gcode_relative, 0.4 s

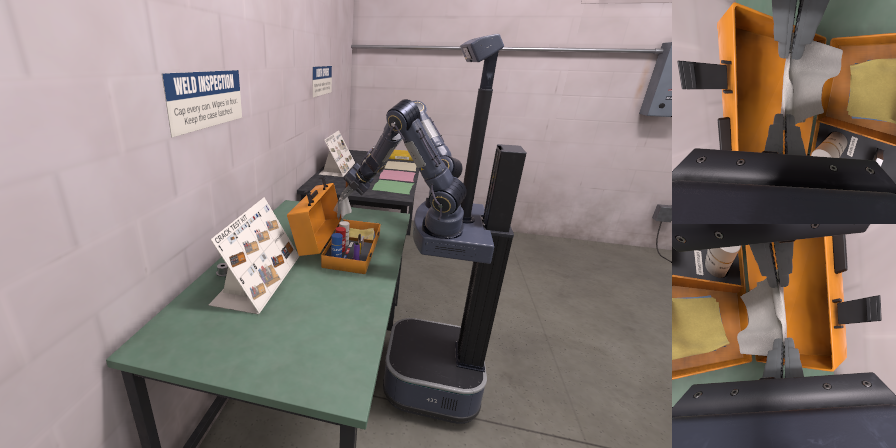R 504 -71 234, 58 38 -72, 78 1 63, 2. L 503 18 234, 63 -10 -77, -78 -1 -63, 2. Base. Camera 129 1594 804, 23 -89 -40, -97 -26 2

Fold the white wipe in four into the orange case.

T1 G91 G1 X27.7 Y2.0 Z-23.3 A0.2 B-4.9 C-0.2 S3.3
T2 G91 G1 X27.9 Y1.1 Z-23.0 A0.2 B-4.7 C-0.2 S3.2
